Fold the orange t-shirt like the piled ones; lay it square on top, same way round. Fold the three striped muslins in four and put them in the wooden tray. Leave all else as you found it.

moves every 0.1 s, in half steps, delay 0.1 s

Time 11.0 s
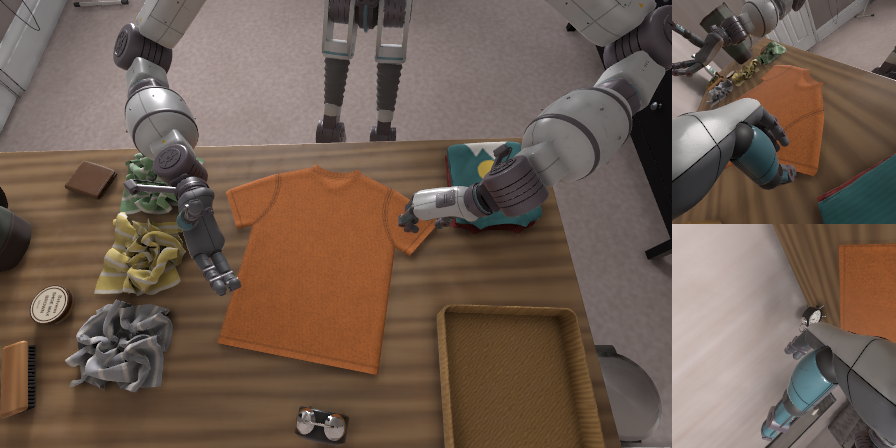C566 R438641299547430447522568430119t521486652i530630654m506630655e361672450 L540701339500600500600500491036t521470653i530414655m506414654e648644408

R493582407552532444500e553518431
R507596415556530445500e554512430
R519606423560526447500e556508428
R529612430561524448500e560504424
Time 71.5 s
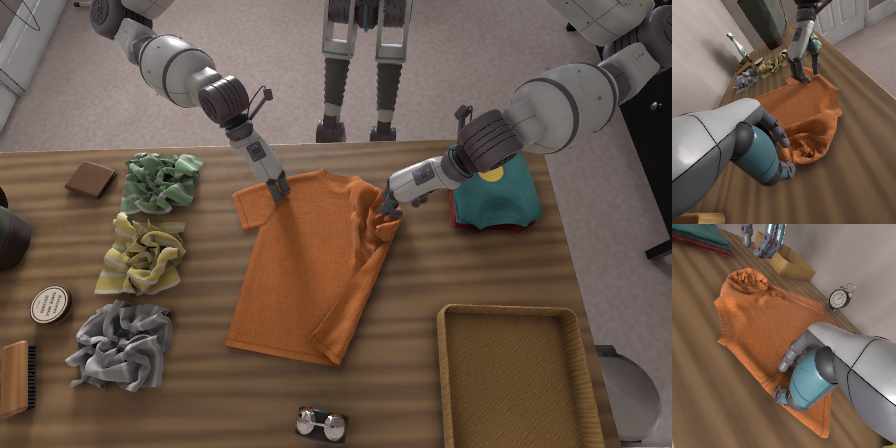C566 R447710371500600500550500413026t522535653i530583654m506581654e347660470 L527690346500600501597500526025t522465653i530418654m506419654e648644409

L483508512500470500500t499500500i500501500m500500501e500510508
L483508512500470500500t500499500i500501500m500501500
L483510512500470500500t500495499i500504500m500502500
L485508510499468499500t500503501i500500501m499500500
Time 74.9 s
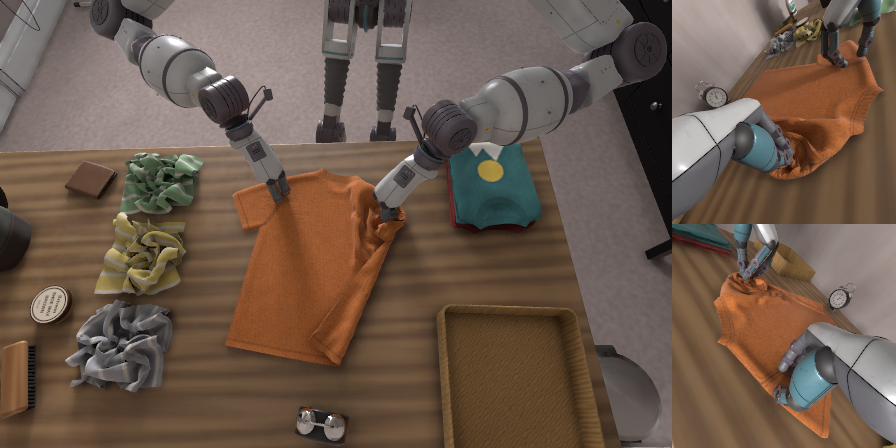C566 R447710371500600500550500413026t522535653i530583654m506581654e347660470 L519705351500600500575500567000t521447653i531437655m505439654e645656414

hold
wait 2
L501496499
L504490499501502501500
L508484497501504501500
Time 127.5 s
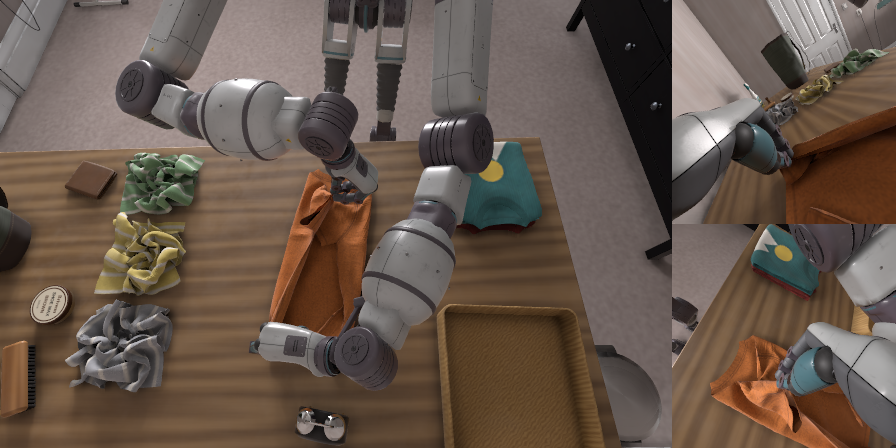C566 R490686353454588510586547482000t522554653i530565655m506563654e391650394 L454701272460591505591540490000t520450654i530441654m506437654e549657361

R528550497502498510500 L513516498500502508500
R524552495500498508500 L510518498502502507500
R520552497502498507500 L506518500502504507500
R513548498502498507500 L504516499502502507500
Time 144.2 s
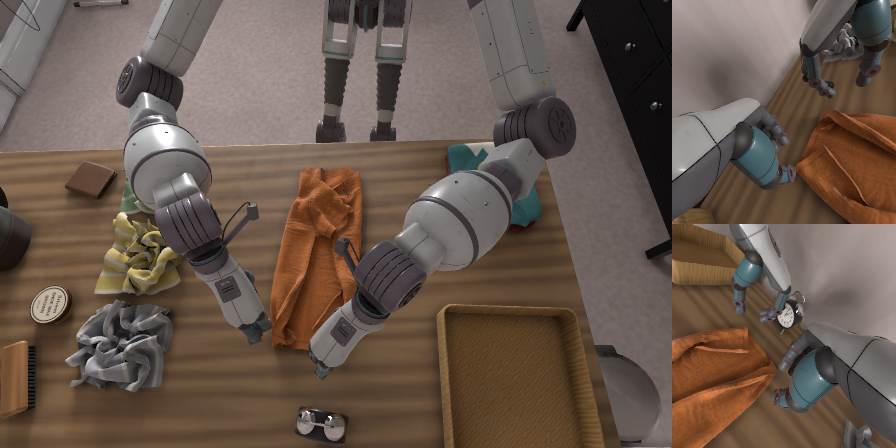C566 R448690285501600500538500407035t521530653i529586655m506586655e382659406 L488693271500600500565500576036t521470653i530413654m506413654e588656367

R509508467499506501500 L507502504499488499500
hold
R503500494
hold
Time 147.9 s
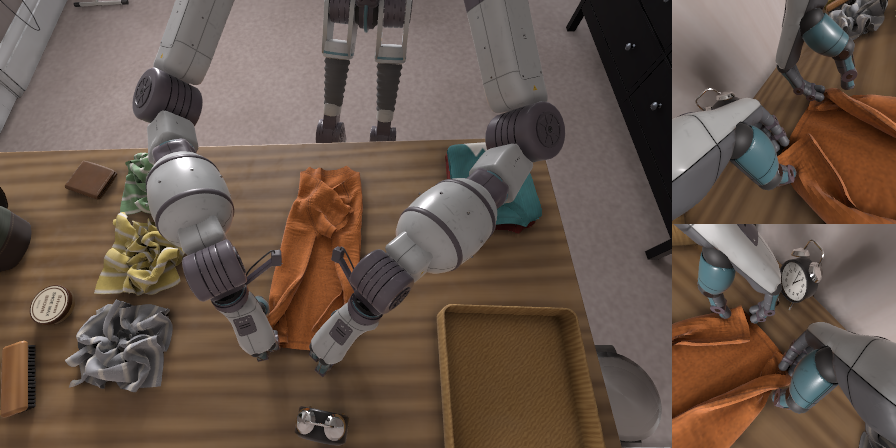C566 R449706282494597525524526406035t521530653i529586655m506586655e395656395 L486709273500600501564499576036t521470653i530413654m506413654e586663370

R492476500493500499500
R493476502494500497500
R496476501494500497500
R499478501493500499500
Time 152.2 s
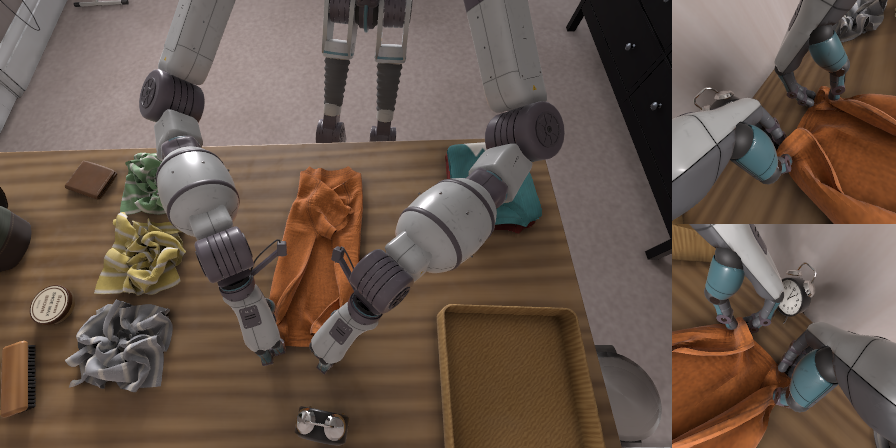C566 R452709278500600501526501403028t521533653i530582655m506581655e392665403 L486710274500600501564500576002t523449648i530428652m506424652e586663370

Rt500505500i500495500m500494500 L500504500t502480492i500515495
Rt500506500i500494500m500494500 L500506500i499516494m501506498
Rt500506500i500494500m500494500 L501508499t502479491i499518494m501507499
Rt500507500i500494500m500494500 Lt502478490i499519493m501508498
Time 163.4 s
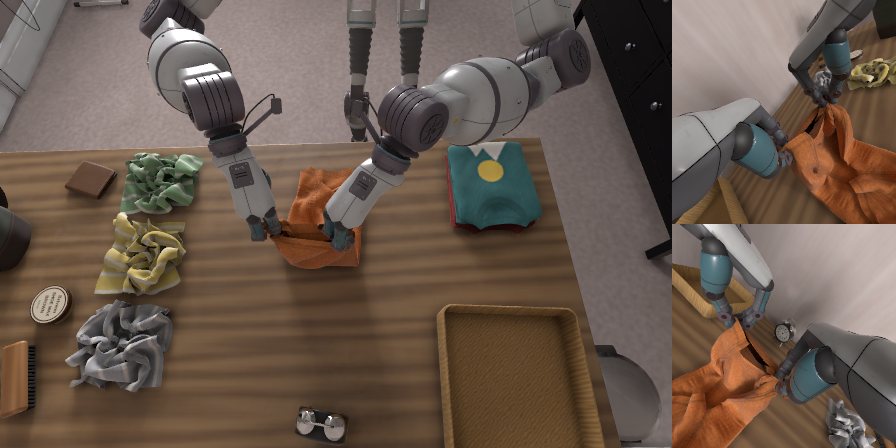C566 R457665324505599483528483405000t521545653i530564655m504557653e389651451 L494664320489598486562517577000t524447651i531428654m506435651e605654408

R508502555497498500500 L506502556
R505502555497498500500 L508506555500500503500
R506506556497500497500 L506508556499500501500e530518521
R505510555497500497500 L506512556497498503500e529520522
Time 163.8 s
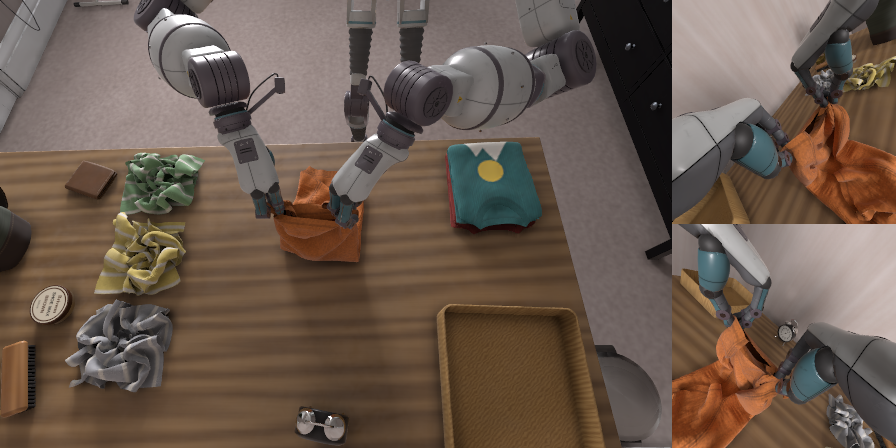C566 R458665335505598481528480406000t521545653i530564655m504557653e384652459 L495664331488598484561520576000t524447651i531428654m506435651e611658412

R508514555 L506512556
R506516554497498500500 L506518556499500501500
R506520551496498499500 L506520554499500501500
R505524549e474494547 L505526552497500503500
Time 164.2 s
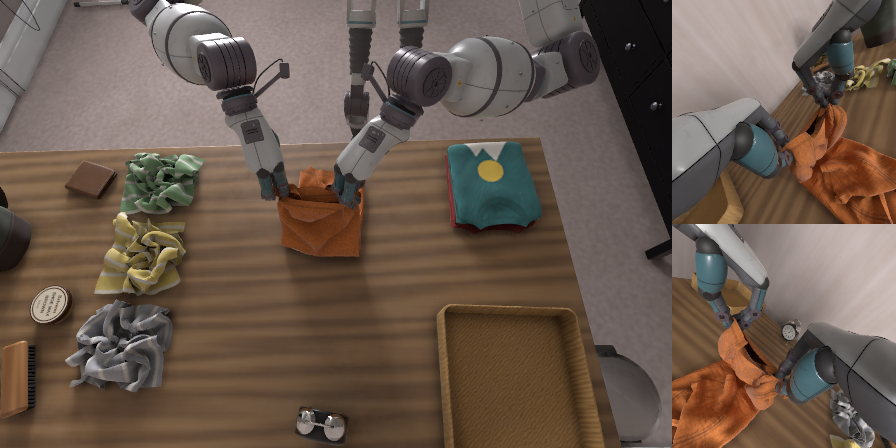C566 R459667346506598479528478407000t521545653i530564655m504557653e379652468 L497666342486597482560523577000t524447651i531428654m506435651e617663417

R505526549497500497500 L505526549
R505528549 L506530548499500501500
R506534548497498497500 L505534547499500501500
R505534544496498499500 L506536545497500503500
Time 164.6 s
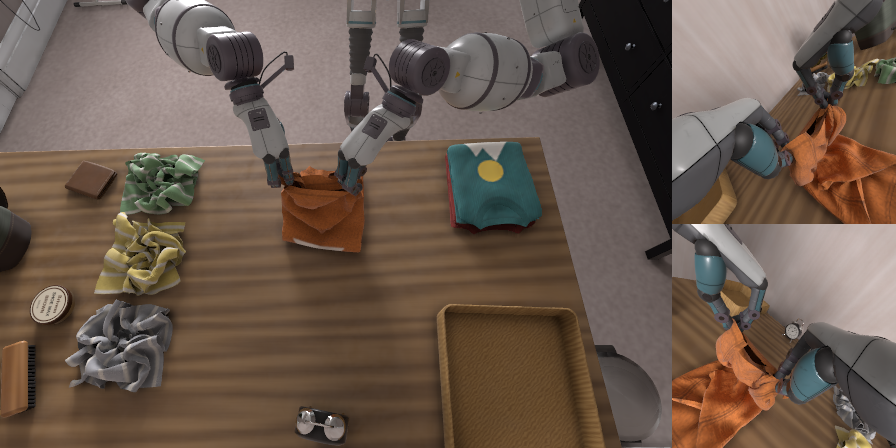C566 R460672355507597476528475407000t521545653i530564655m504557653e374652477 L498672352485597480560525576000t524447651i531428654m506435651e621669424

R503538542 L505540544497500503500
R505540541497500500500 L505542541497500503500
R505544535497500497500 L503544537497500503500e519526535
R503546531497500497500 L505548532497500503500e519524535
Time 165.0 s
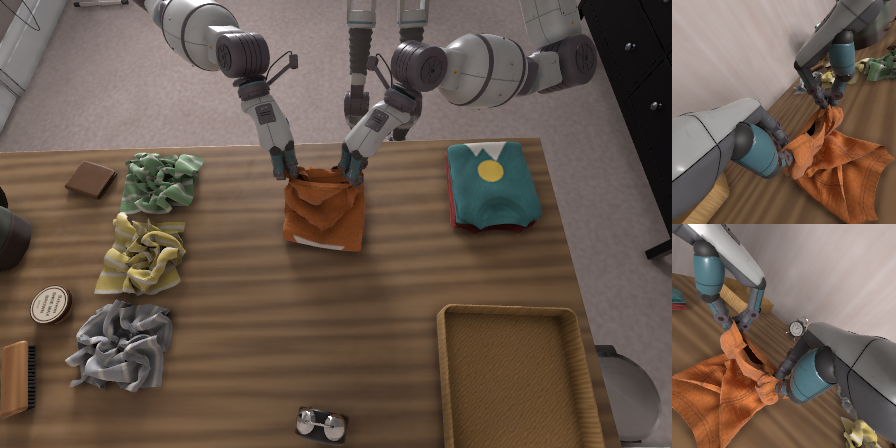C566 R461679364508596474529472408000t521545653i530564655m504557653e372652486 L499679361483596478559528576000t524447651i531428654m506435651e625675431

R502548527496498499500 L503550528497500503500e518526537
R505550527496498499500 L503552525496500501500e513528538
R503554523 L502554521496500501500e510526538
R502554518496500499500 L503554517497500503500e510526538
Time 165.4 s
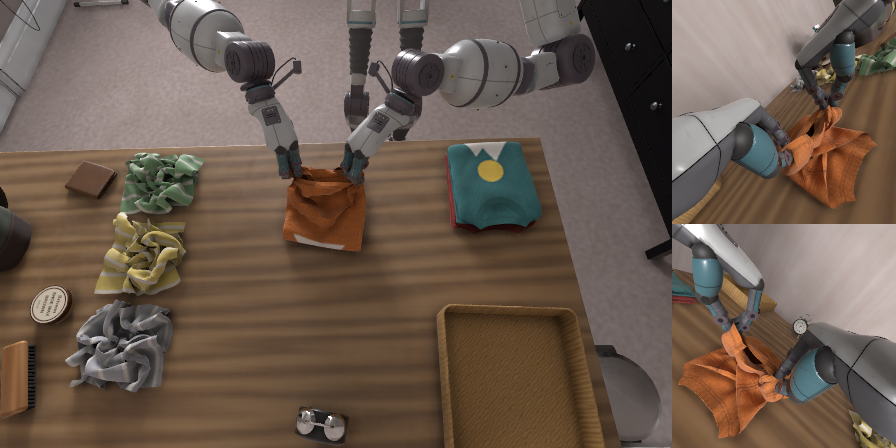C566 R462689370509595471529469409000t521545653i530564655m504557653e371654494 L500689367481595476558531575000t524447651i531428654m506435651e629680438

R500550511496500499500 L503552511497498503500e508522535
R502546507496500499500 L502548510497498503500
R501534504 L500536506
R500530506 L501528504499500501500
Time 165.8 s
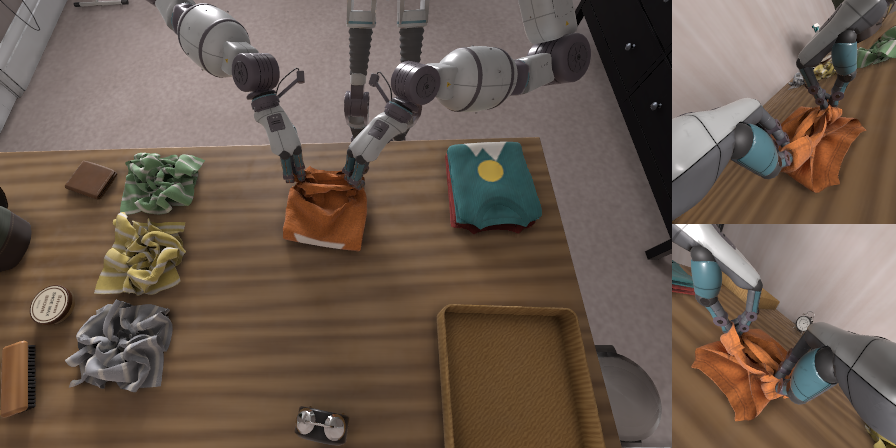C566 R462699372510594468529467410000t521545653i530564655m504557653e372658499 L500699369480594473557533575000t524447651i531428654m506435651e630685445

L501514501
hold
hold
hold
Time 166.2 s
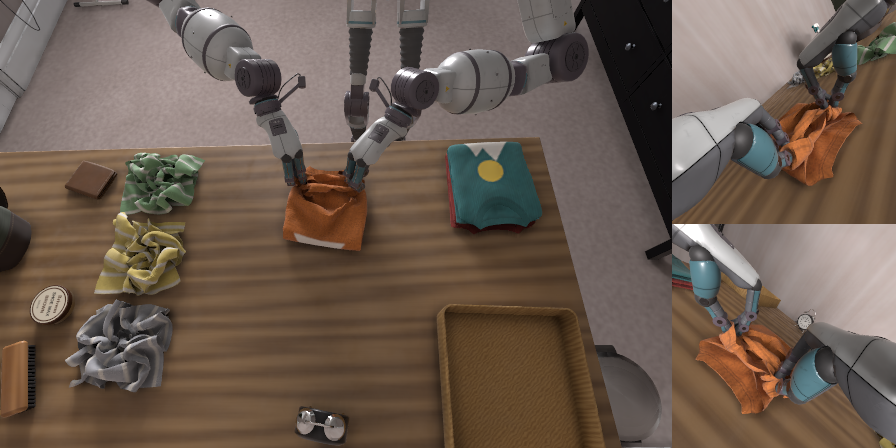C566 R462702373510594468528466410000t521545653i530564655m504557653e372659500 L500702370479594473557534575000t524447651i531428654m506435651e631686448

hold
hold
hold
hold
hold
R500502500
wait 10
Rt504533486i498477490m503494496 Lt501476489i498521491m500504498
Rt502516494i499495497m502505499 Lt499493496i498508496m500495500
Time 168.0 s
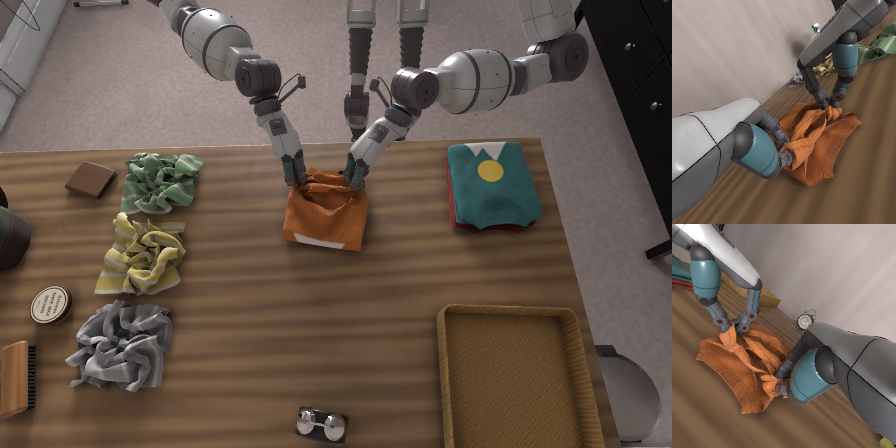C566 R462703373510594468528466410000t521545653i530564655m504557653e372660500 L500702370479594473557534575000t524447651i531428654m506435651e631686448

Rt500495499i499513500m500520501 Lt498513502i498494500m499485503
Rt500487500i499519500m500517500 Lt497520503i498489500m500483503
Rt501483501i500521500m500520501 Lt498522503i499487501m500487502
Rt500490501i500511499m500511501 Lt499511501i500493500
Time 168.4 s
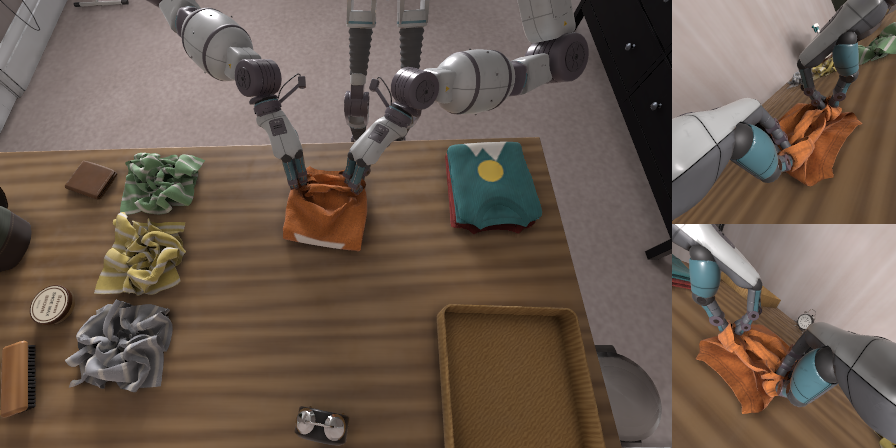C566 R462703373510594468528466410012t521542652i530574655m506574654e372660500 L500702370479594473557534575015t522457652i530423654m506422654e631686448

Rt500497500i500502499m500505501 Lt500503500i500498500m500499500
Ri500498500
Rt500501500 Lt500499500
Li500501500
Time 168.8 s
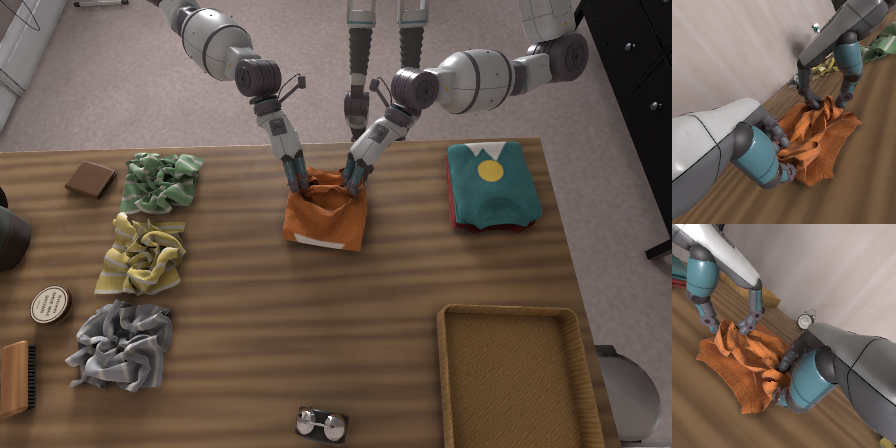C566 R462703373510594468528466410031t522532653i530584655m506583655e372660500 L500702370479594473557534575031t521468653i529416654m506417654e631686448

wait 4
R500498503 L500500503
R502496507 L502498507
R502494513 L502494513
R500490517 L506488517
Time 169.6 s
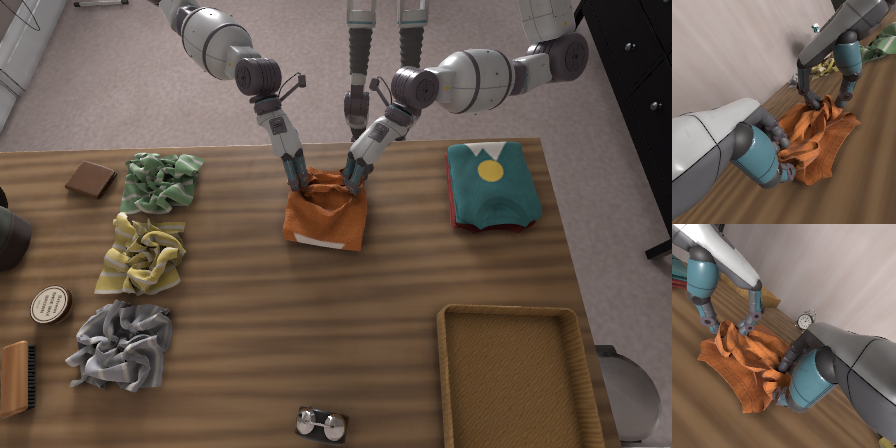C566 R462702374510594468528466410030t522533653i530584655m506583655e372659501 L500702371479594473557534575030t521467653i529417654m506417654e631687448

R497482520 L507482518
R495476517 L512476514
R492472514 L513472510
R487470510 L514470505
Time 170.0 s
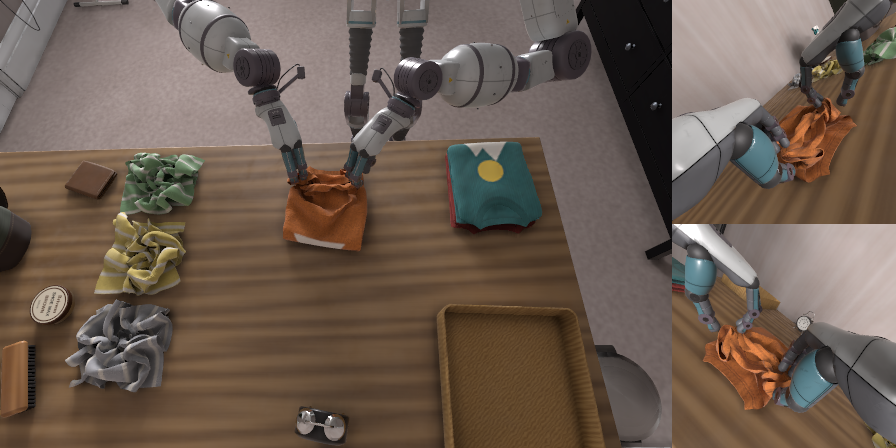C566 R462699377510594468528466410030t522533653i530584655m506583655e370656503 L502699374479594473557534575030t521467653i529417654m506417654e633686449

R487468507 L514470503
R486470503 L514470500
R486470503 L514470500
R487472504 L513472498
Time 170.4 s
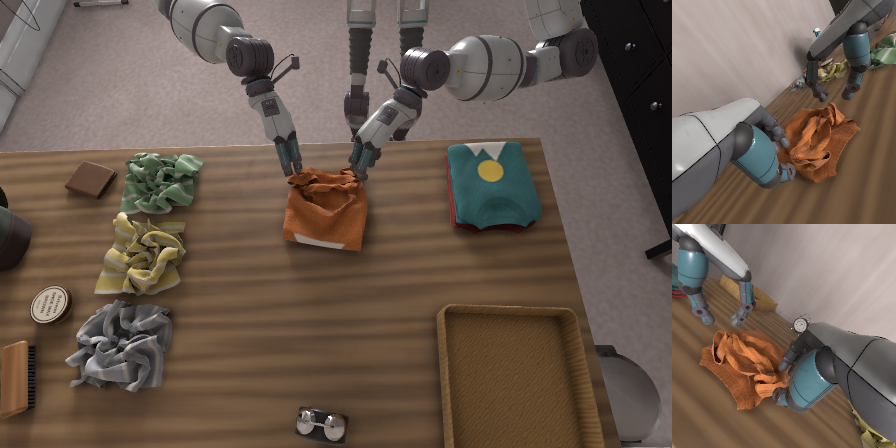C566 R459693378510594468528466410030t522533653i530584655m506583655e367651504 L505693374479594473557534575030t521467653i529417654m506417654e635684448

R490476504 L510476498e513484487
R492484503 L508482500
R494490500 L506490500
hold
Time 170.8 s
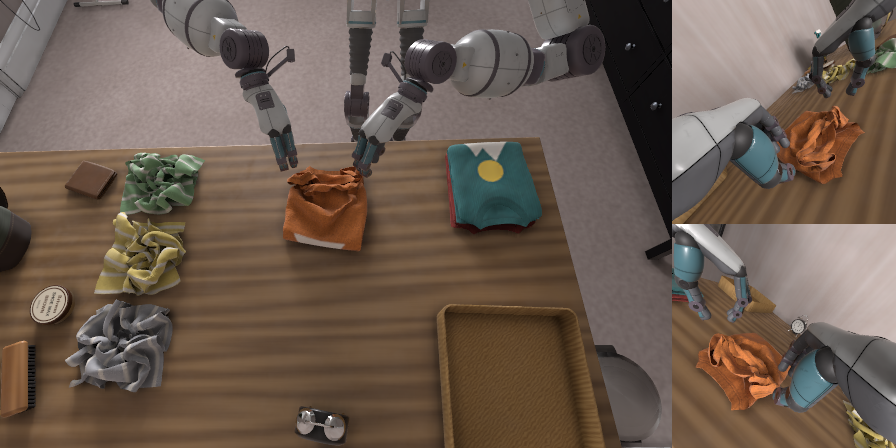C566 R457688379510594468529466410030t522533653i530584655m506583655e365646504 L507688374479594473557534575030t521467653i529417654m506417654e637681446

hold
L500500500
hold
Rt500498500i500502500m500502500 Lt500502500i500497500m500498500
R503500500499496501500t500495500i500505500m500505500 L498500493501504499500t500506500i500494500m500494500
R504498499500492503500t500491500i500508500m500508500 L494498486504510499500t500509500i500491500m500491500
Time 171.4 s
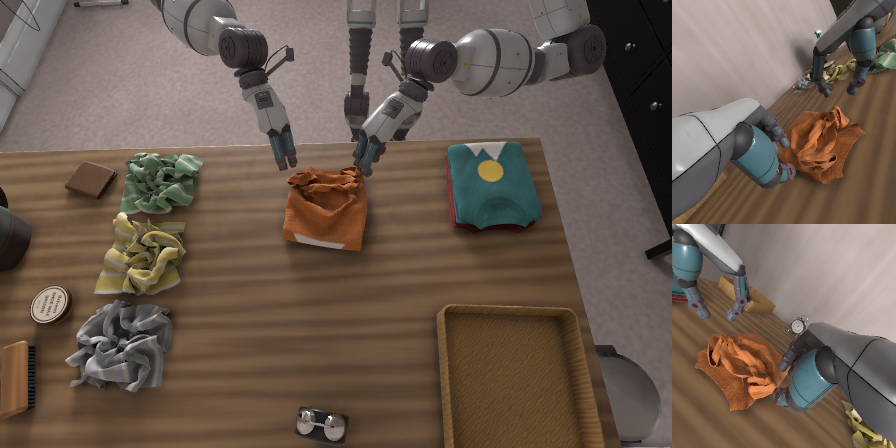C566 R457687379510594468529466410031t521532653i530584655m506584655e365646504 L507687374479594473557534575031t521468653i529416654m506416654e638681446

R506498494503488506500t500492500i500507500m500508500 L493496476507516496500t500510500i500490500m500490500
R508496491503484508500m500505500 L490496470510520496500t500511500i500489500m500490500
R513496490504482510500 L488496463511524494500t500511500i500489500m500489500
R513494490506480511500 L487496462513526496500t500511500i500489500m500489500
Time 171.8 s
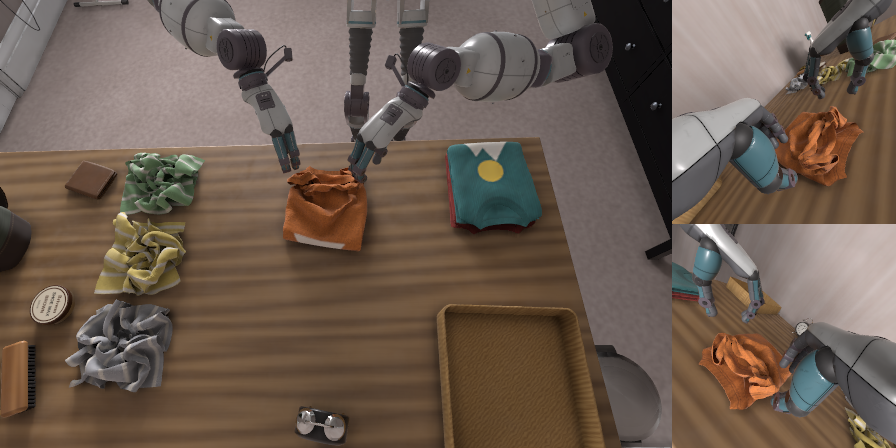C566 R458687378509595470536468412049t521523653i530592655m506593655e364644502 L506687371479595478565530570055t521479653i530404654m506404654e638676440

R514494488506478511500 L485492461513528496500t500511500i500490500m500489500
R513496490504478513500 L487492459514528494500t501511500i500490500m500490500
R514496491506478511500 L485492458514528494500
R513494490506478511500 L484494459514528494500
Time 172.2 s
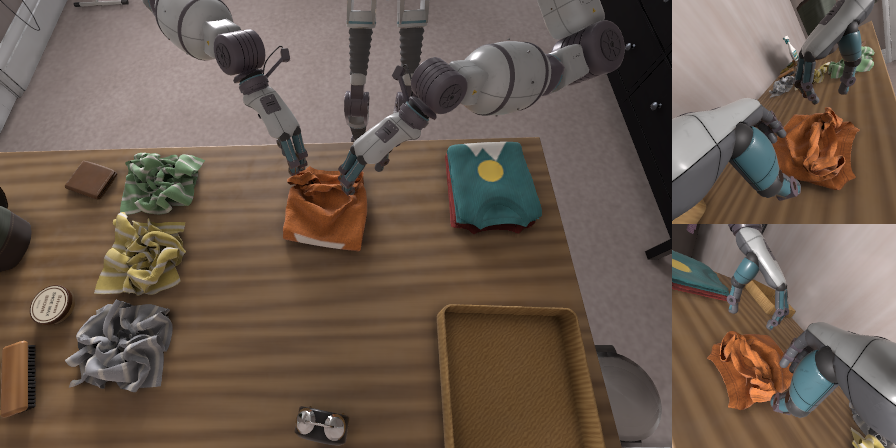C566 R461686377505596474551475418050t521523653i530593655m506593655e365643495 L503686363481598490578521559083t521494653i530390654m506390654e635666429

R513494490506480511500 L484494459513528496500t500501500
R514496488503480511500 L484494459513528496500
R515496490503478511500e509498462 L481496459514528494500e453464454
R515496487506478511500 L477498461511528494500e443466453
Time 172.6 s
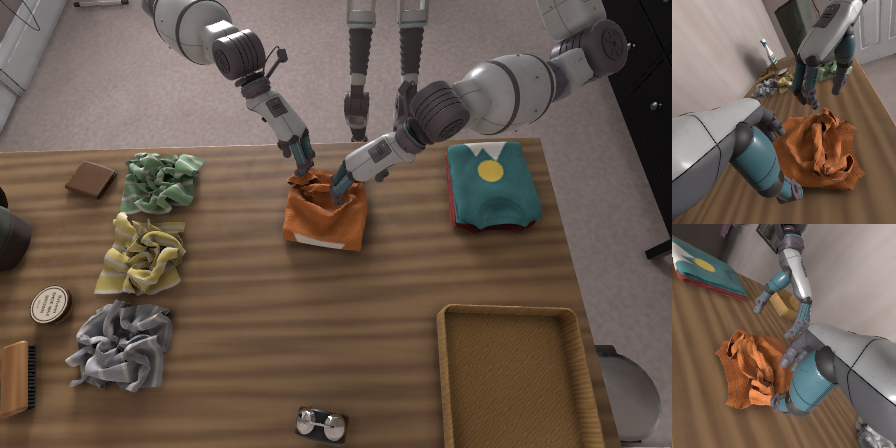C566 R463685375500597477564482426050t521523653i530593655m506593655e366643488 L500685356484599503589513544090t522497653i530387654m506387654e629659420

R517496483503478511500 L470500459511528494500
R518500479502478510500 L467506459510530496500
R519502474499478510500 L461508460508530494500
R522500469499478510500 L460510461507530496500
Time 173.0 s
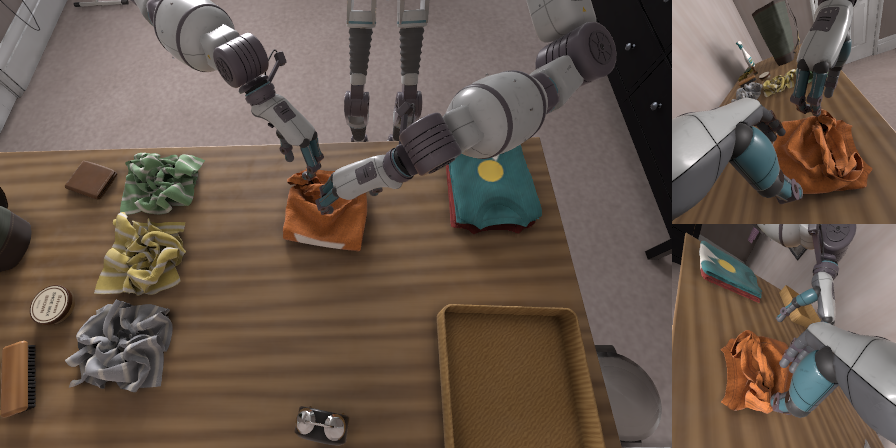C566 R466685372496598479575489435050t521523653i530593655m506593655e369643480 L495685350489599512596507528090t521497653i530387654m506387654e615653411

R524502464496478510500 L457508461507528496500
R523504461494478509500 L457510461508528494500
R525504463493478507500 L457512461507528493500
R523504461493480507500 L457518464506528494500
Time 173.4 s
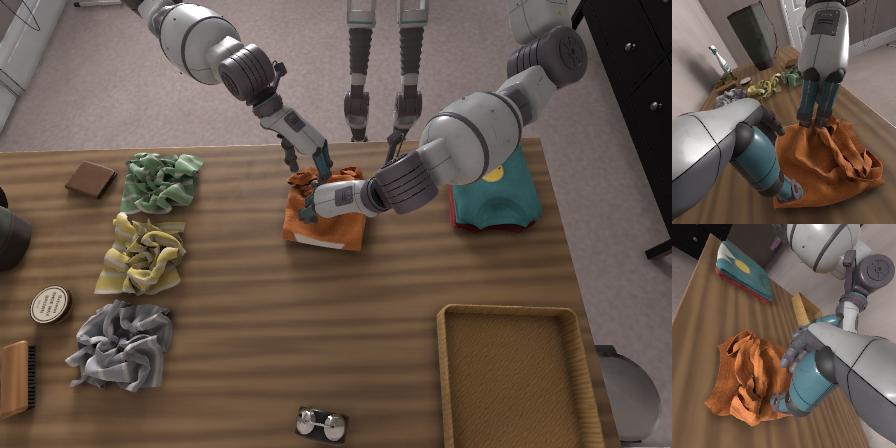C566 R470685366493597477585493447050t521523653i530593655m506593655e374646471 L487687342495598520600504508090t521497653i530387654m506387654e596648404

R523506461494480509500 L466530469504524496500
R525504460496478507500 L473540476503518497500
R523506461494478506500 L484552485503510497500
R522508463494480506500 L490554490501506499500
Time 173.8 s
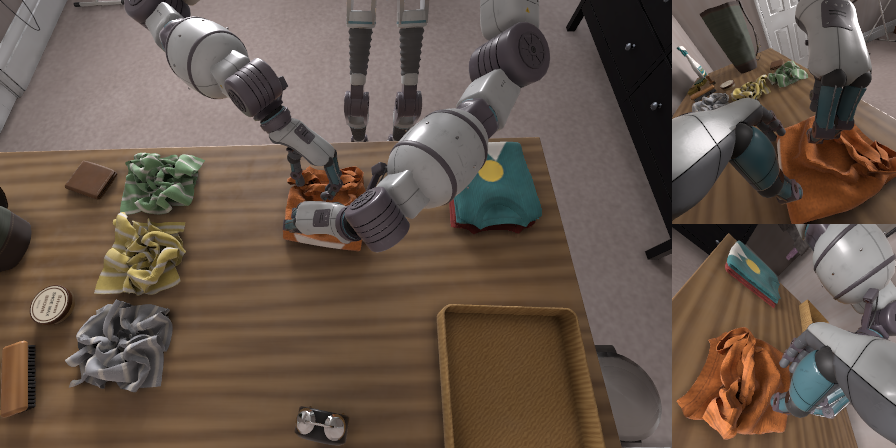C566 R475686358491595472592497460050t521523653i530593655m506593655e380649462 L479692336502597525599501489090t521497653i530387654m506387654e575642400

R519514466494486506500 L497554494499502499500
R515514470496490504500 L497548497
R510518479497494503500 L500538497
R503514486 L500528500e496504501
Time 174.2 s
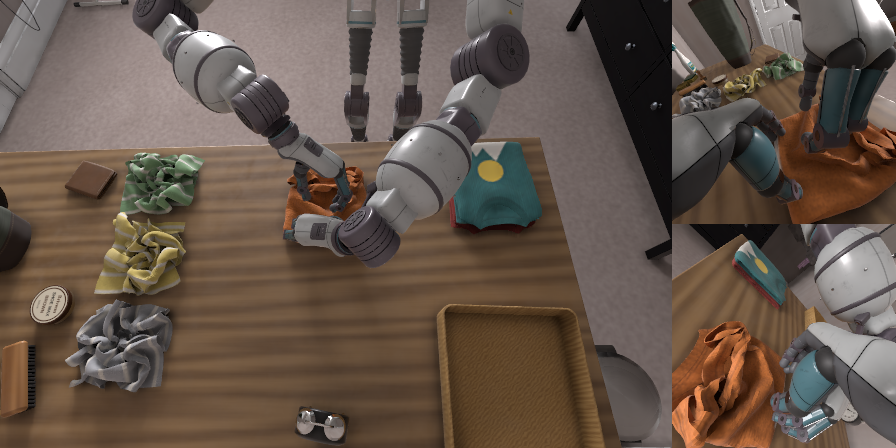C566 R479688350492594467596499472050t521523653i530593655m506593655e385651456 L478703334504596526599500485090t521497653i530387654m506387654e567644401

R500510494 L500516500
hold
hold
hold
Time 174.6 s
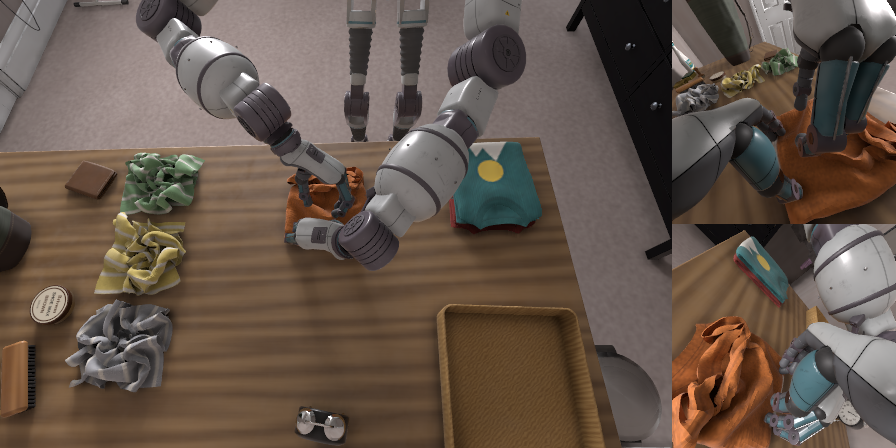C566 R480691348491594466597500474050t521523653i530593655m506593655e386652455 L477708334504597525599500485090t522497653i530387654m506387654e566644401

hold
hold
R501504499 Lm499499500
R500510497
R500518497
